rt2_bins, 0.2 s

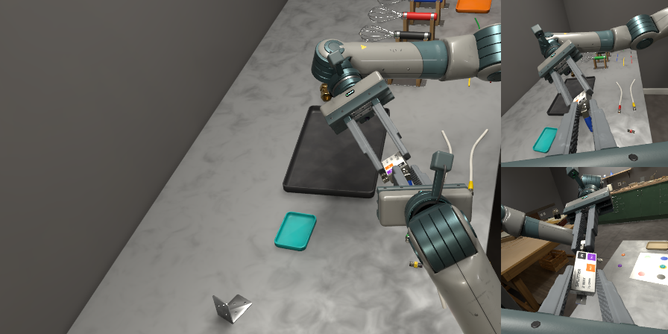R 589 212 253, -69 67 -28, 72 56 -42, 39. L 547 266 274, 43 -82 -38, -90 -43 -8, 19. Camera 306 1067 1011, 43 -64 -64, -88 -45 -15

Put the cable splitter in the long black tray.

0 128 128 128 128 128 128 196 128 128 128 95 200 153 218
